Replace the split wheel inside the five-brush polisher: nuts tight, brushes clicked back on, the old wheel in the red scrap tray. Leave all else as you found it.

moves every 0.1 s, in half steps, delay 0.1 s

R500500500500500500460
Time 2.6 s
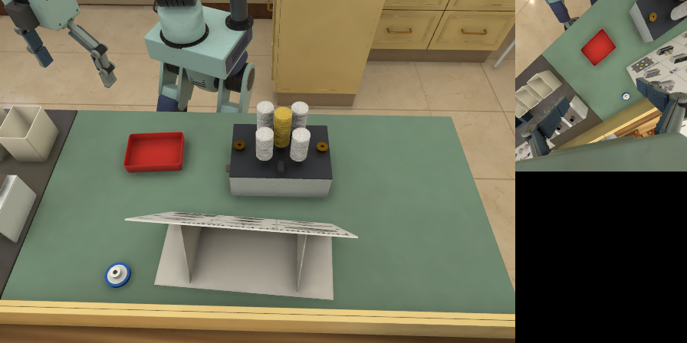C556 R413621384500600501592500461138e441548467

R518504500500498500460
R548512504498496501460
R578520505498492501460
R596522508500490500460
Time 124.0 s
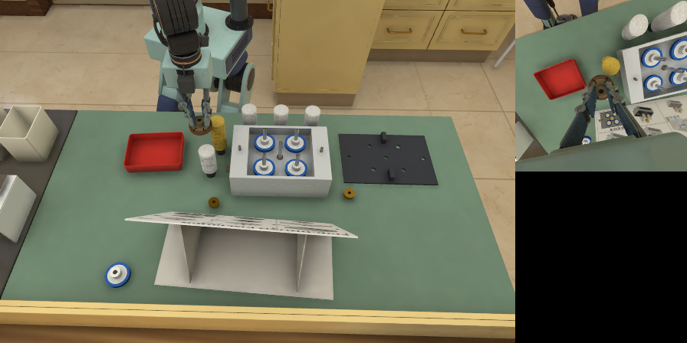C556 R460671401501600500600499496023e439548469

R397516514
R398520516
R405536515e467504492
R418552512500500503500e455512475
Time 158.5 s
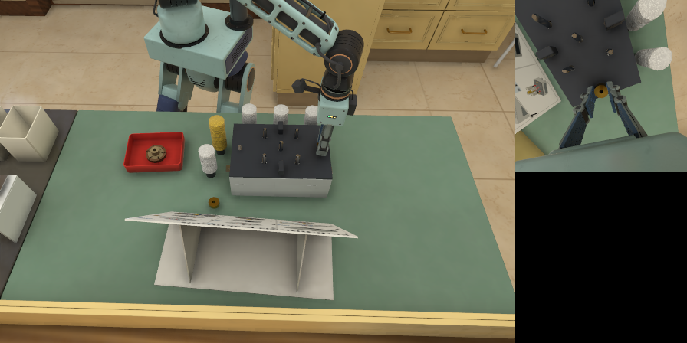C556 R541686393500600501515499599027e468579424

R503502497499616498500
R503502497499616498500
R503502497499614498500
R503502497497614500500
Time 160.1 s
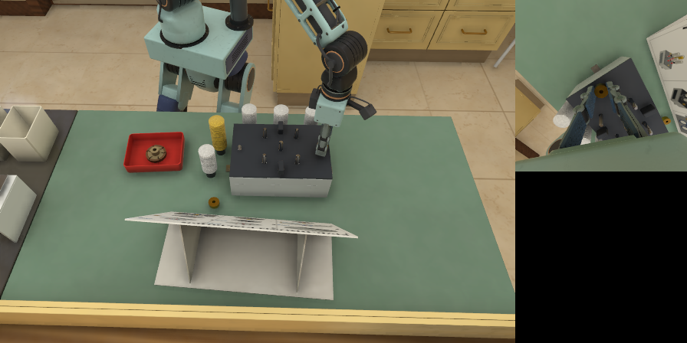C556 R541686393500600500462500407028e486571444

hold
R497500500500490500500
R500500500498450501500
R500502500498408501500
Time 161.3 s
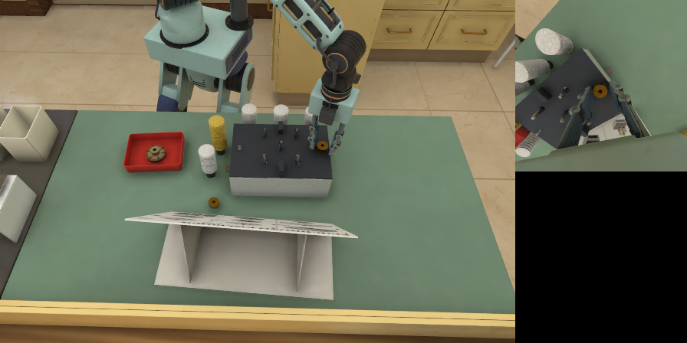C556 R542686393500600500595500470038e477573434

R499500498500384503500
R499502498500384500500
R500500500500384500500
R500500500501386502500
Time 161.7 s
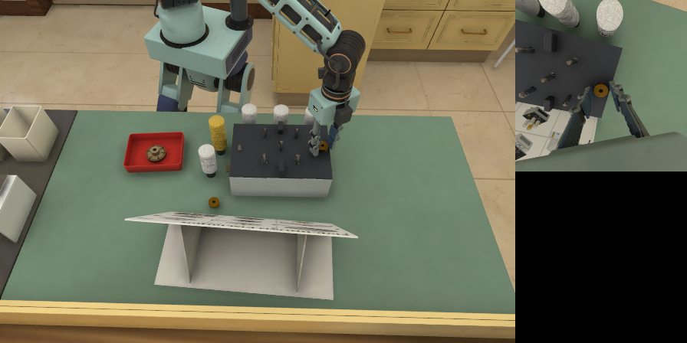C556 R542686393500600500583500555038e471576428

R500500500501386502500
R500502500500386500500e475524471
R498502501500384500500
R498502501501386502500
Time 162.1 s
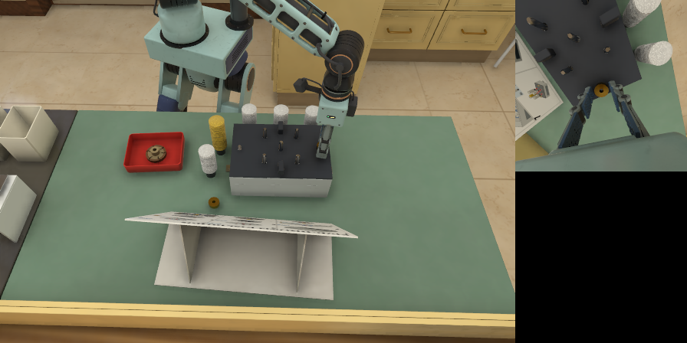C556 R542686393500600500511500599038e467580423

R500500500501386502500
R502500499500384500500
R500502500500384500500e482528476
R498502501500384500500
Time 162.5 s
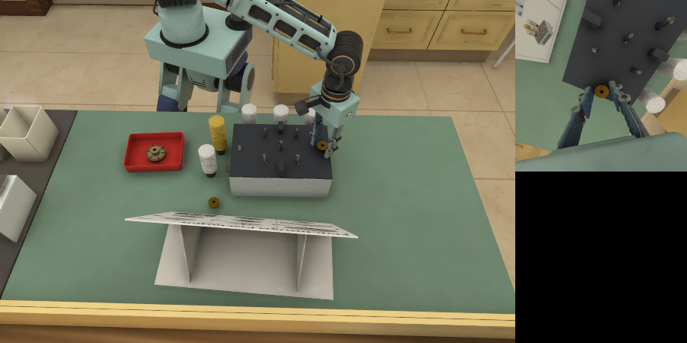C556 R542686393500600500439500579038e463585418

R500502500500384500500
R500500500498390501500e486528480
R500500500500414500500
R499500498500440500477
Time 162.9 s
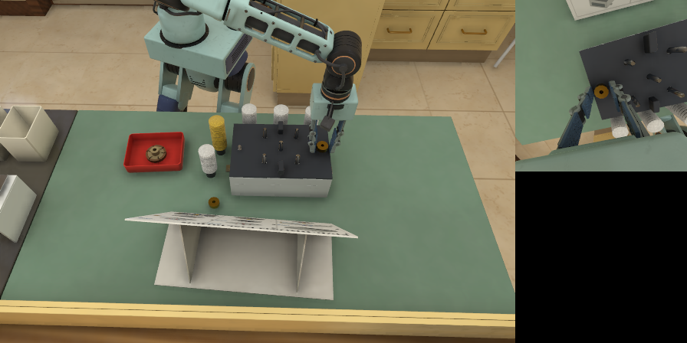C556 R542686393500600500400500493038e459592413

R500500500500470500500
hold
hold
hold
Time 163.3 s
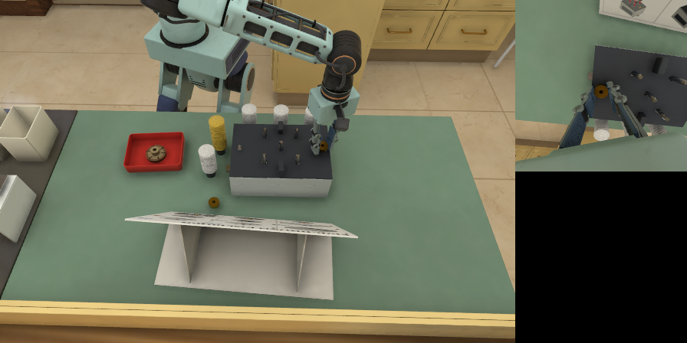C556 R542686393500600500406500465028e458594411

hold
hold
hold
R500500500500548500500
R500500500500598500500
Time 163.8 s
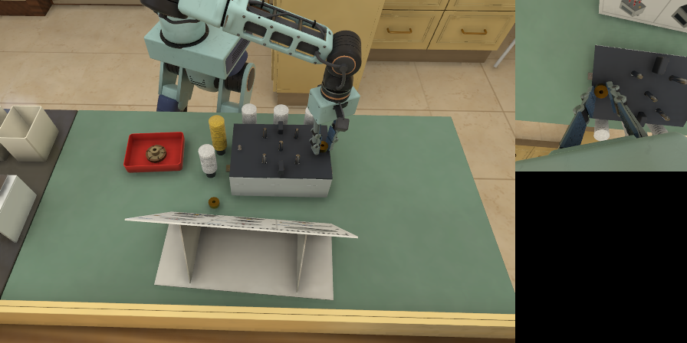C556 R542686393500600500406500465027e458594411

R500500500500614500500e514476517
R500500500500616500500
R500500500500616500500
R502500499500616500500
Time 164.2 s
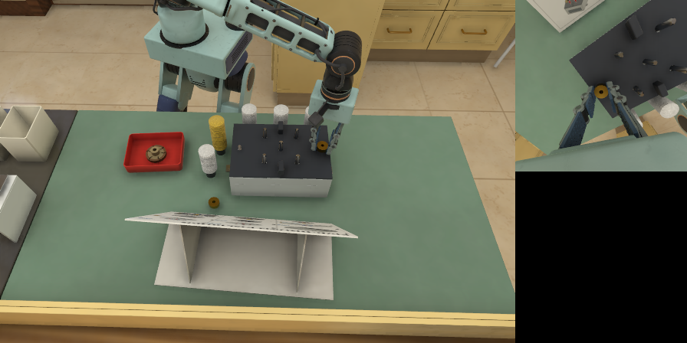C556 R541686393500600500410500543027e461588415

R502500499499616498500
R502500499499616498500e515478521
R502500499500616500500
R502500499499616498500
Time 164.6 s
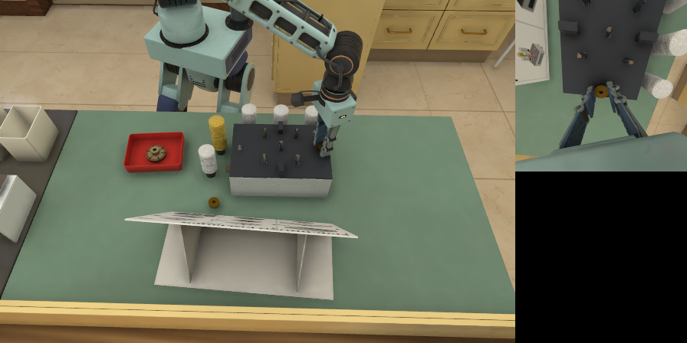C556 R541686393500600500466500594027e465582420

R502498499499616498500
R503498497499614498500
R503498497499614498500
R503498497499616498500e519484523
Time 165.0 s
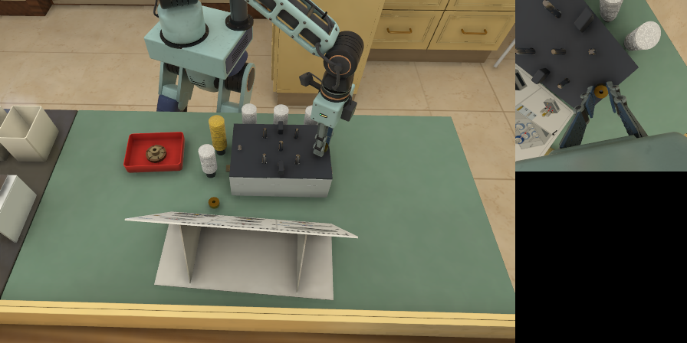C556 R541687393500600501560500580027e470578426

R503498497499616498500
R503498497499614498500
R503498497499614498500
R503498497499614498500
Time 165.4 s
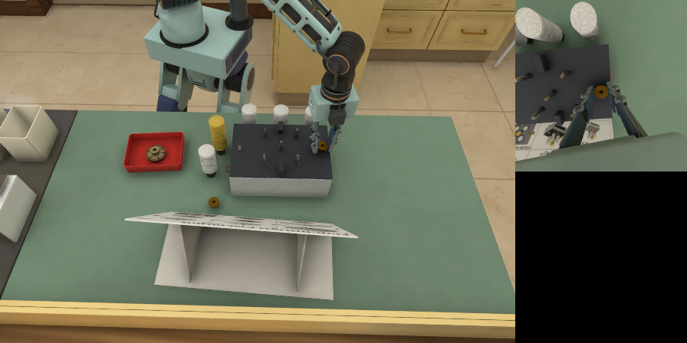C556 R541687393500600501600500503027e475574431

R503498497499616498500
R503498497499618498500
R502498499499614498500e519492523
R502498499499614498500
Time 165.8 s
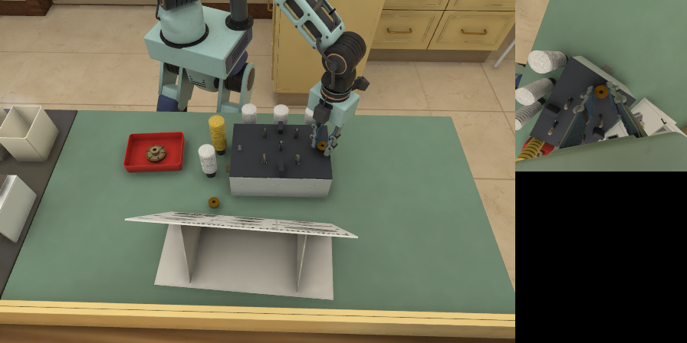C556 R541687393500600501566501425027e480572437

R502498499499616498500
R503498500500610500500
R503498500500586500500
R503496500499558498511
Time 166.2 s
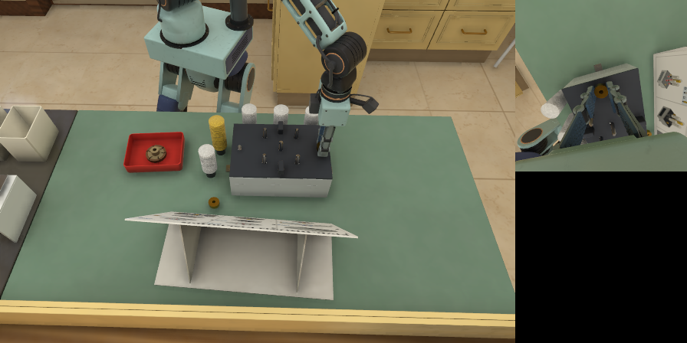C556 R541687393500600501495501400027e485571442

R503496500499532498500
hold
hold
R498502501501490502500
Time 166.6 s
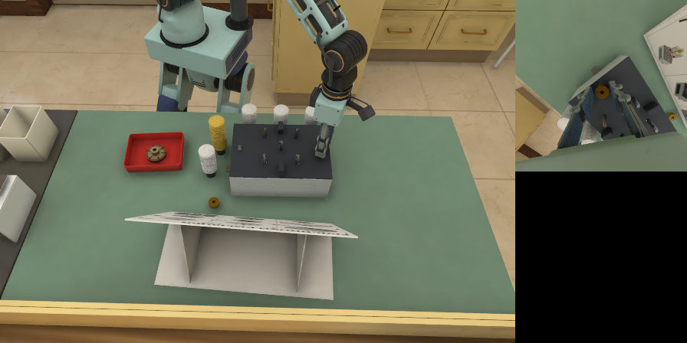C556 R542686393501600500458500409038e486571444

R498502501501450502500
R499502498498408501500
R499502498498388501500e474504472
R498500501500386500500
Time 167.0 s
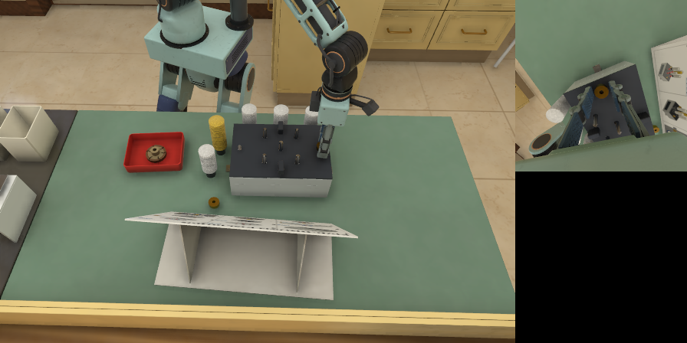C556 R542686393500600500483500401038e485571442

R500500500500386500500
R500500500500384500500
R500500500501384502500
R499500498501384502500
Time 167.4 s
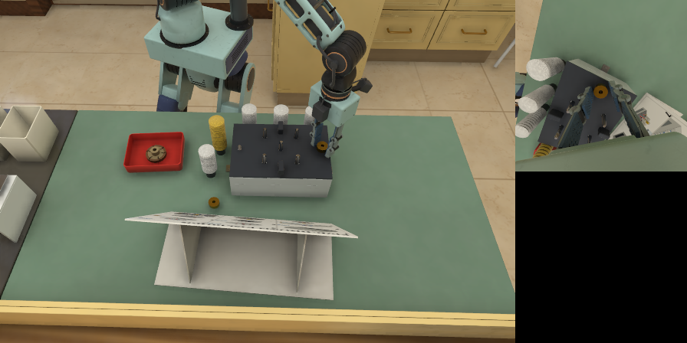C556 R542687393500600500565500424038e479572437

R500502500500384500500
R500500500500386500500
R500500500500386500500e475516471
R499502498500386500500
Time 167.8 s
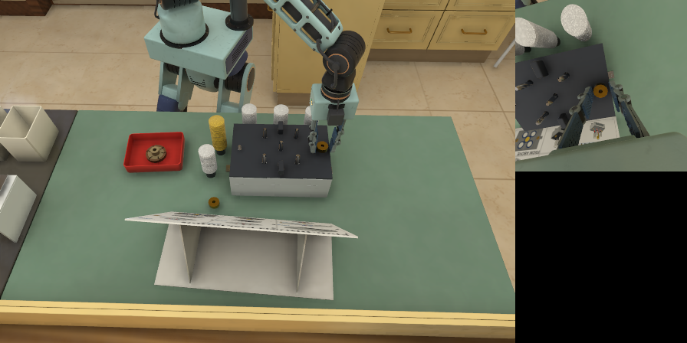C556 R542686393500600500599500514038e474574431

R497502500498384501500
R500500500498386501500
R500500500501384502500e478522471
R500502500501386502500
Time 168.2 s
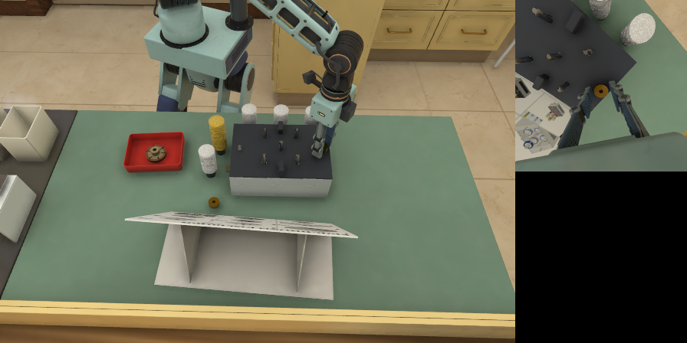C556 R542686393500600499552500585038e469578426

R500500500500384500500
R500500500500382500500e478526474
R499502498501384502500
R499502498501388502500
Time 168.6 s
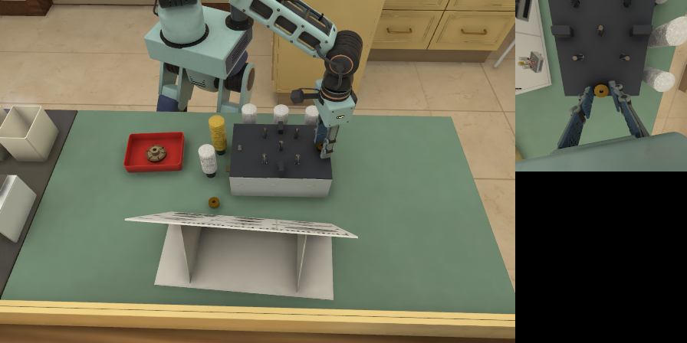C556 R542686393500600500466500594038e464583420

R501500502500384500500
R500500503500382500500e482528476
R500502500500386500500
R499502498500390500500
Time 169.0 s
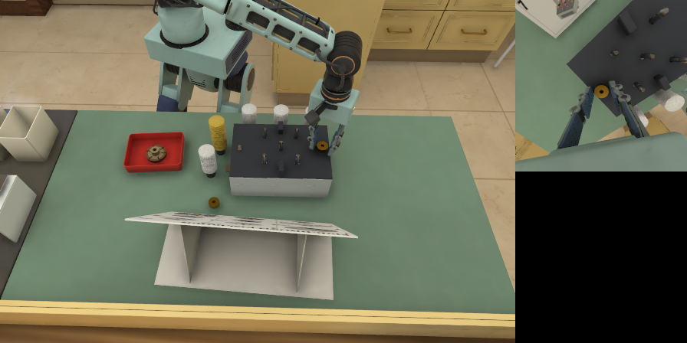C556 R542686393500600500406500534038e461589415

R500500500500412500500
R500500500500442500477e494518490
R500500500500470500500
hold
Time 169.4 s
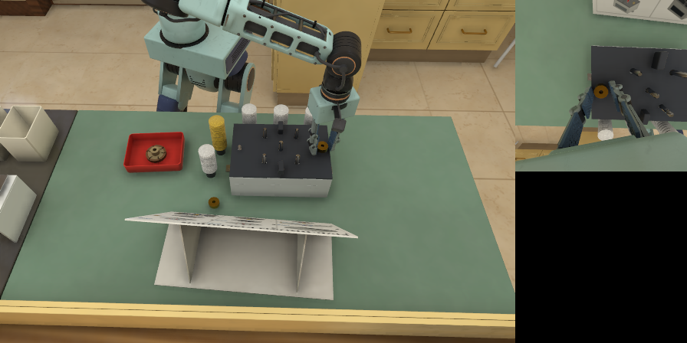C556 R542686393500600500405500469037e458594412

hold
hold
hold
hold
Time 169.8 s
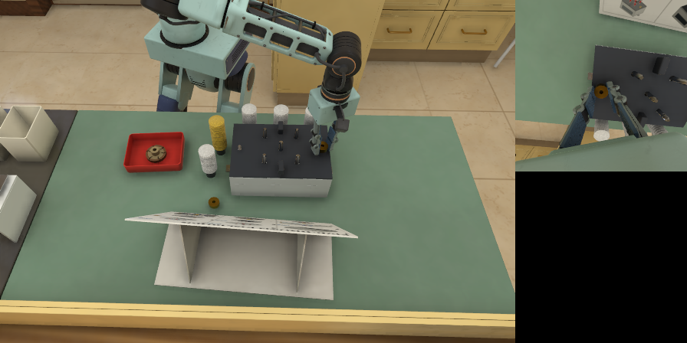C556 R542686393500600500406500465027e458594411

hold
R500500500498548501500
R500500500500598500500
R500500500500614500500e513474518
R500500500498616501500
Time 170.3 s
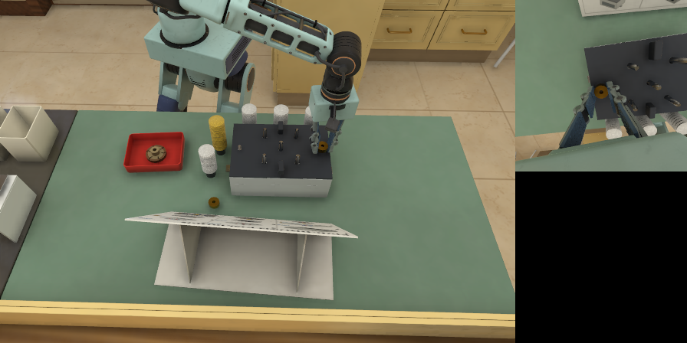C556 R542687393500600500400500501027e459591413

R500500500500614500500
R500500500500616500500
R503500500498614501500e518476521
R503500500500618500500
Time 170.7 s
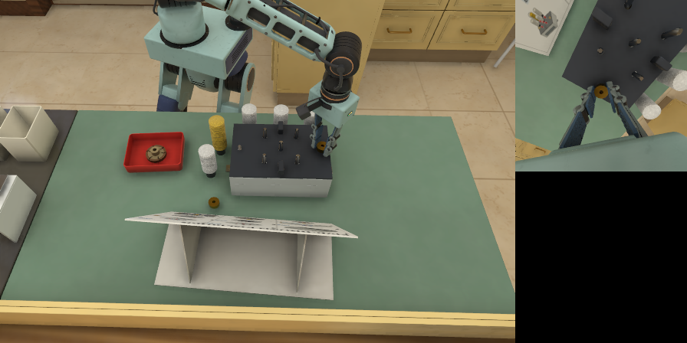C556 R541687393500600501437500578027e463585418

R503500500499616498500
R503498500499616498500
R503498497499616498500
R503498497499616498500e519484523
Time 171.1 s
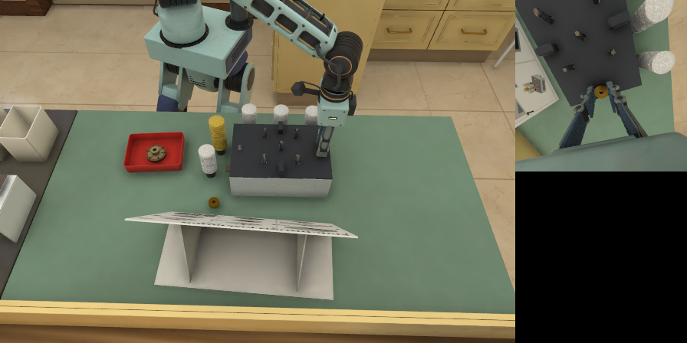C556 R541687393500600501521499598027e467580423

R503498497499616498500
R503498497499614498500
R503498497499614498500
R503498497499614498500
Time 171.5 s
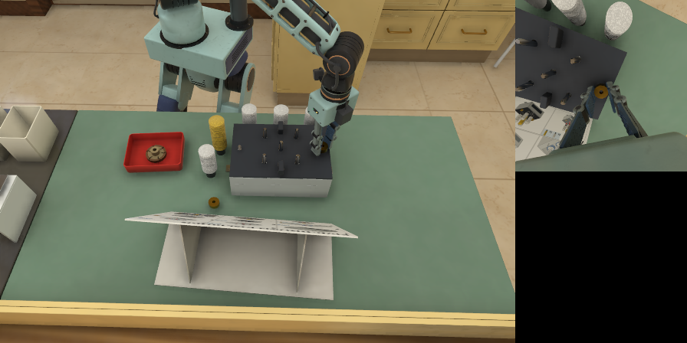C556 R541687393500600501589500545027e472576429

R503498497499616498500
R503498497499616498500
R503498497499616498500
R503498497499616498500e518490521
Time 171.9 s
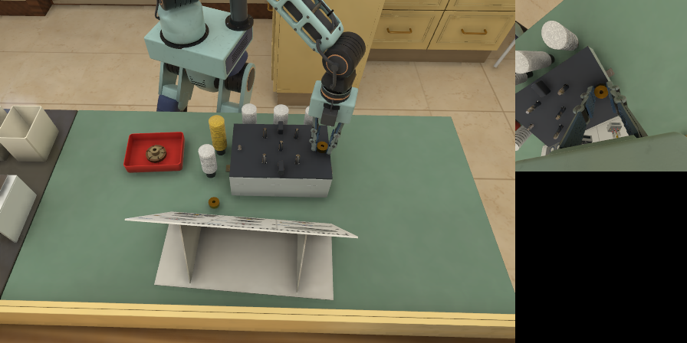C556 R541687393500600501592500461027e477573434

R503498497499616498500
R502498499499614498500
R502498499499614498500
R502496499500612500500
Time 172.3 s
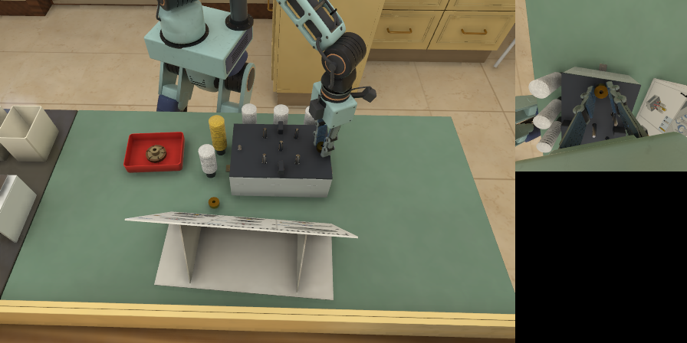C556 R541687393500600501528501404027e482572439

R502496499500588500500
R503496500500558500511
R503496500500532500500
hold
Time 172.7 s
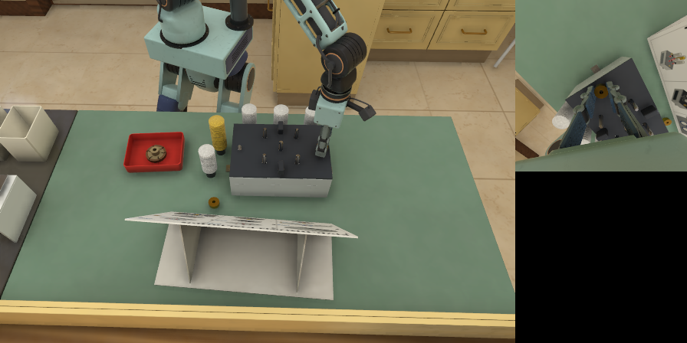C556 R542687393500600500462500407029e486571443

hold
R497502500500490500500
R497502500498450501500
R498502501498408501500
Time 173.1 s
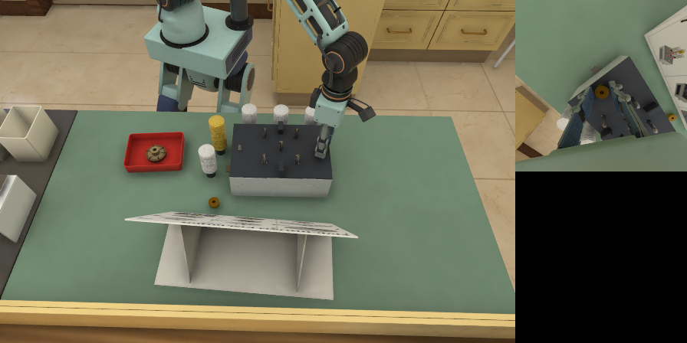C556 R542687393500600500459500409038e486571444

R500502500500388500500e474504472
R499500498500384500500
R499498498500386500500
R501500502501384502500
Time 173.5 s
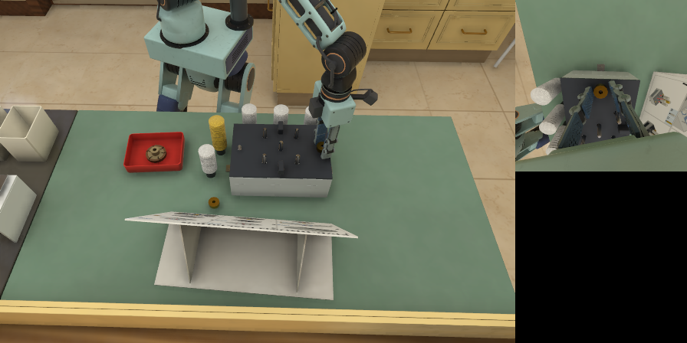C556 R541687392500600500537500407038e481572439

R500500500500384503500
R499502498500384500500e474510472
R498500501500384500500
R499500498500384500500
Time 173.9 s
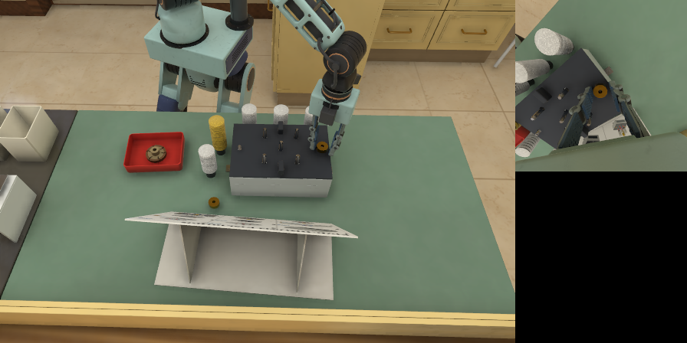C556 R542687393500600500595500470038e477573434

R501502502501384502500
R500502500501386502500e475518471
R499500498500386500500
R499500498500384500500
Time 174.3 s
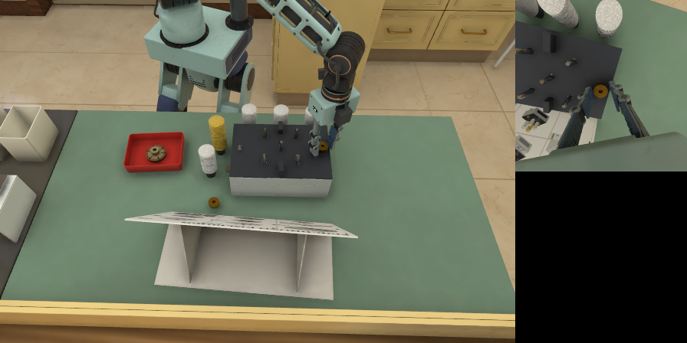C556 R542687393500600500584500554038e472576428

R500500500500386500500
R500502500500384500500e478524474
R500502500500386503500
R500500500500384503500
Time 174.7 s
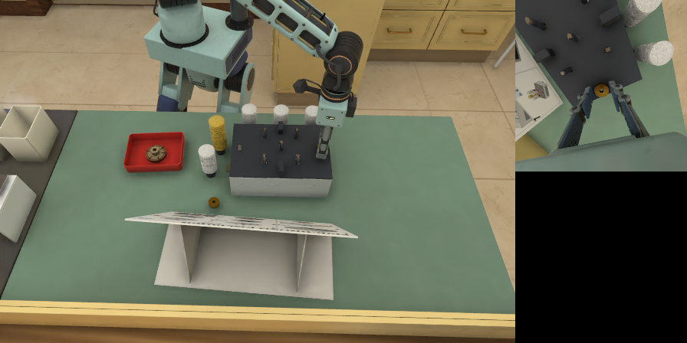C556 R542687393500600500511500599038e466581422

R501500502500384500500e480526473
R498502501500384500500
R499502498500384500500
R500500500501384502500
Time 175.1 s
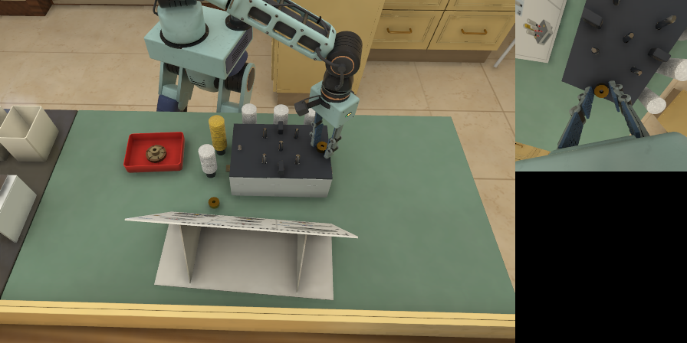C556 R541687393500600500430500572038e462586417

R500500500501386502500e485530479
R500502500500388500500
R500502500500412500500
R500500500500440500477
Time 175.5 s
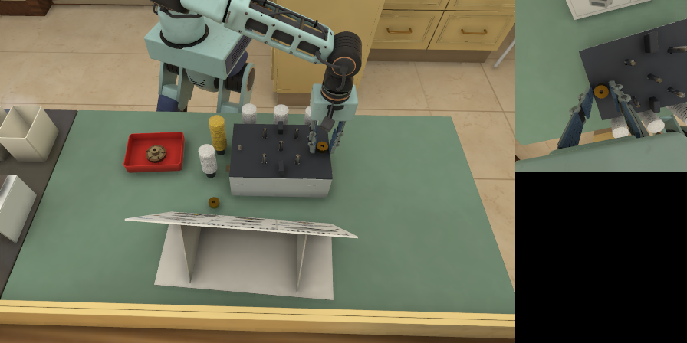C556 R542687393500600500400500492038e459592413

R500500500500470500500
R498500501500492500500
R498500501
hold
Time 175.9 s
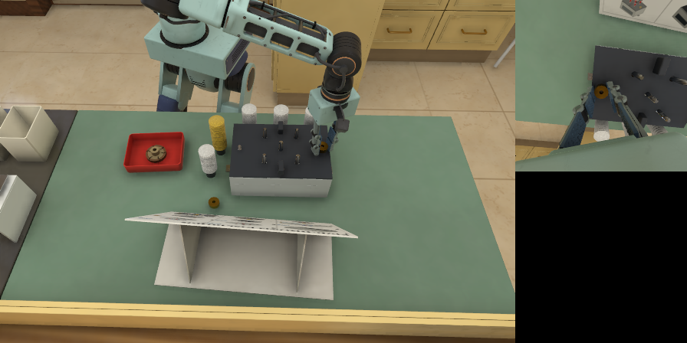C556 R542687393500600500406500465028e458594412

hold
hold
hold
R498500501500550500500e504492505
R498500501500598500500
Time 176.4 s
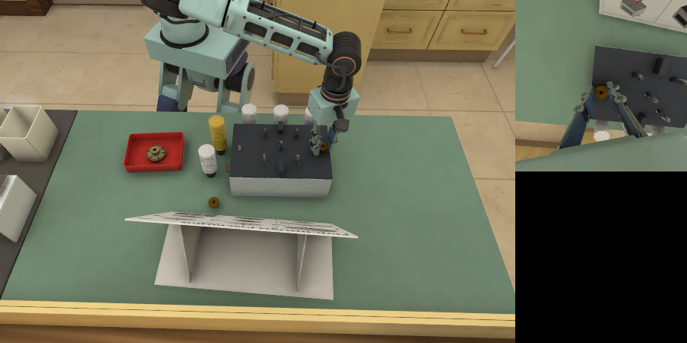C556 R542687393500600500405500469027e458594412

R498500501500616500500
R500500500500618500500
R500500500500616500500e514476520
R501500502500614500500
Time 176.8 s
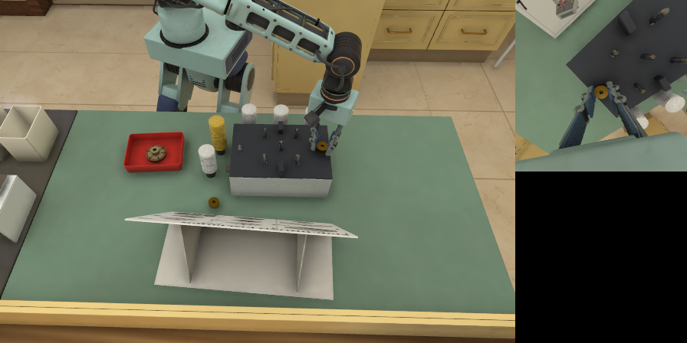C556 R541687393500600500415500553027e461588415

R503500500499618498500
R503500500499618498500
R503498500499616498500e518478521
R504498499499614498500
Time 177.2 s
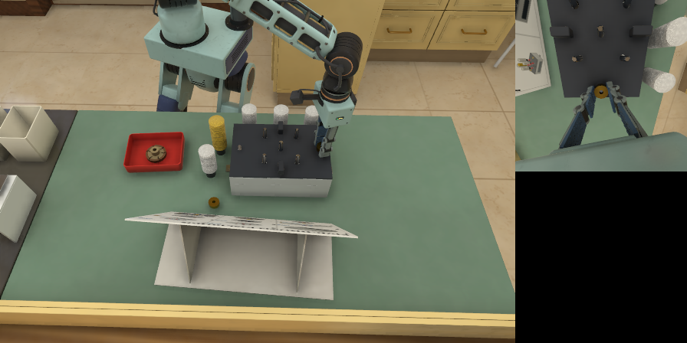C556 R541687393500600500488499599027e465583420

R503498497499614498500
R503498497499616498500
R503498497499616498500
R503498497499616498500
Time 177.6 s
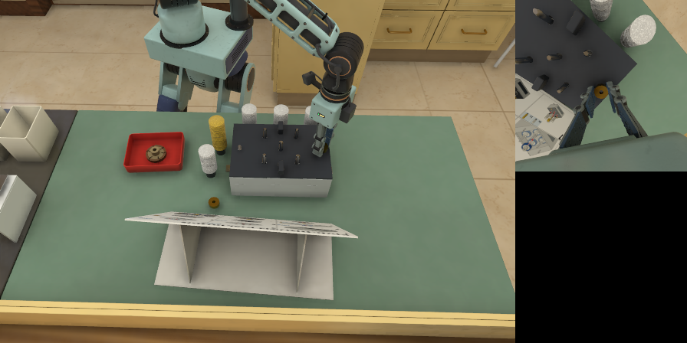C556 R541687393500600501569500572027e469578425

R503498497499616498500
R503498497499616498500e519486523
R503498497497614500500
R503498497497614500500
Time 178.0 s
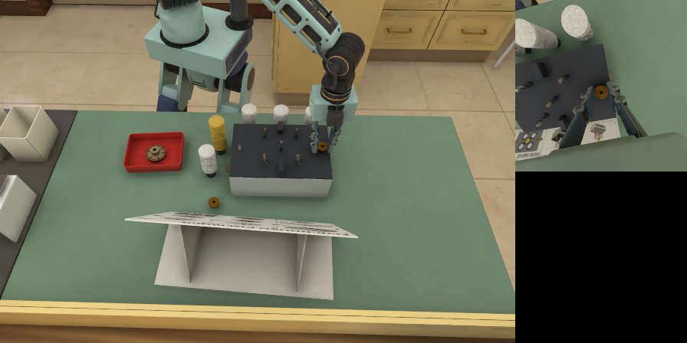C556 R541687393500600501600500492027e474575431

R503498497499616498500
R503496497499616498500
R503496497499616498500
R502496499497616500500
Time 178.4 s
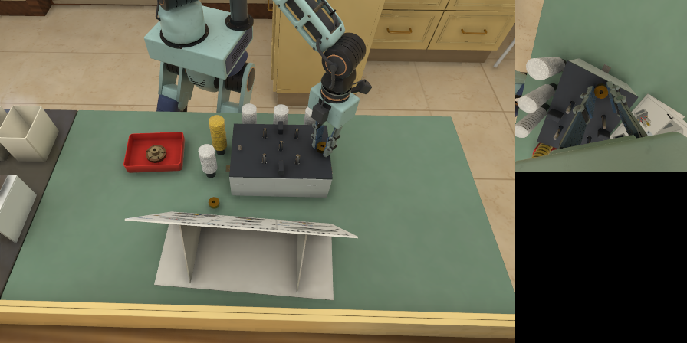C556 R541687393500600501566501425027e480573437

R502496499499616498500e519494523
R502496499500612500500
R502496499500588500500
R503496500500560500511
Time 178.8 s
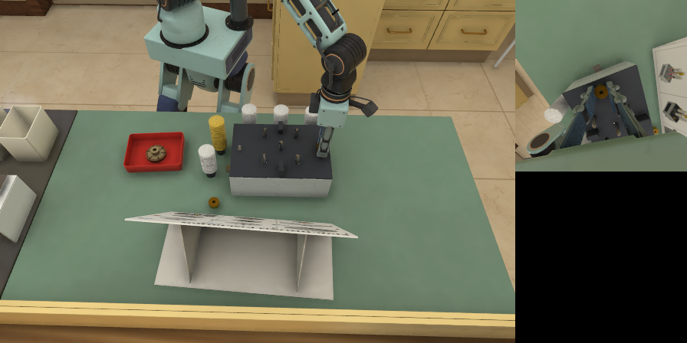C556 R541688393500600501477500403027e484572442

R503496500500530500500
hold
hold
R497502500498492501500
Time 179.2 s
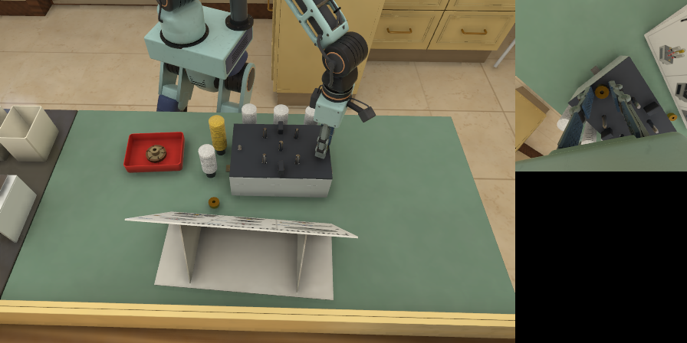C556 R542687393500600500458500409038e486571444

R498502501498450501500
R498500501500406500500
R497500500500386500500
R499500498500384500500e473506471
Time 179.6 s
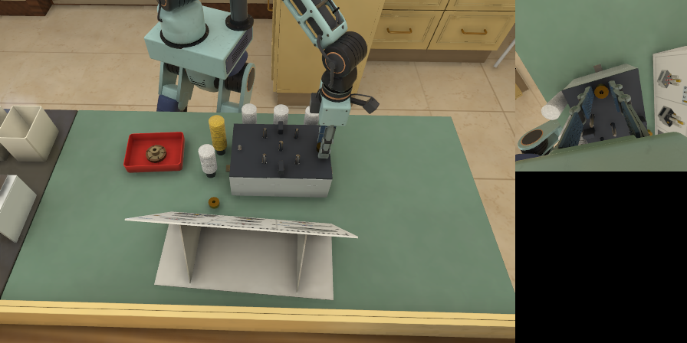C556 R541687393500600500505500400038e484571442

R500502500501384502500
R499502498501382502500
R500500500500384500500
R500500500500384500500
